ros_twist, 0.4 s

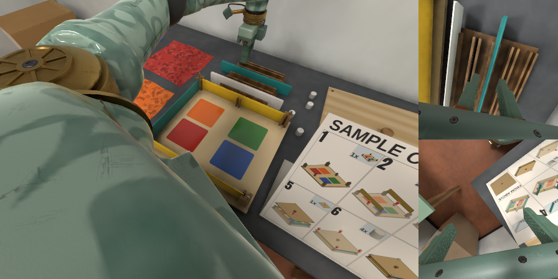R 462 -334 336, 0 0 -100, 0 100 0, 110. L 585 476 112, -1 0 -100, 91 41 -1, 30. Base. Head 55 58. Camera 127 56 508, 30 44 -85, 82 -57 0

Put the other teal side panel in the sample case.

right_twist: {linear: {x: 0.000, y: 0.000, z: 0.000}, angular: {x: 0.00, y: 0.00, z: 0.00}}
right_gripper: {position: 0.110}
left_twist: {linear: {x: 0.008, y: 0.001, z: -0.037}, angular: {x: 0.01, y: 0.00, z: -0.03}}
left_gripper: {position: 0.030}
cmd_vel: {linear: {x: 0.000, y: 0.000}, angular: {z: 0.000}}
head: {pan: 0.00, tilt: 0.00}
